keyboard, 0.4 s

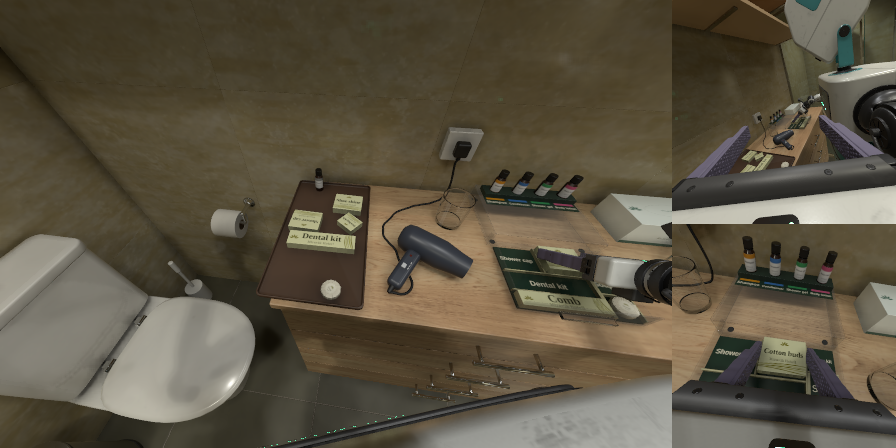R 535 448 306, 10 69 72, 99 0 -14, 81. L -282 106 54, 94 7 35, 34 9 -94, 128. Base. Camera 489, 0 74 67, 100 0 0

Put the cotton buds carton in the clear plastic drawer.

R> f3 x2
